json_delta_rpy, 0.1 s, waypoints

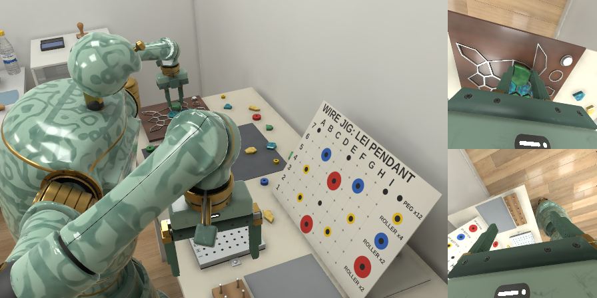R 419 -399 314, 0 1 -100, -97 -26 -1, 110. L 199 616 43, 1 0 -100, 93 38 1, 37. Base. Camera 473 -843 812, -6 83 -56, 100 3 -5

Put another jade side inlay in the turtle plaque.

{"right": {"position": {"x": 0.1, "y": 0.0, "z": -0.1}, "rotation": {"roll": -0.1, "pitch": 0.3, "yaw": 0.2}}, "left": {"position": {"x": -0.6, "y": -0.5, "z": -7.4}, "grip": 0.25}, "base": {"forward": -0.1, "left": 0.4, "turn_left": 0.0}}
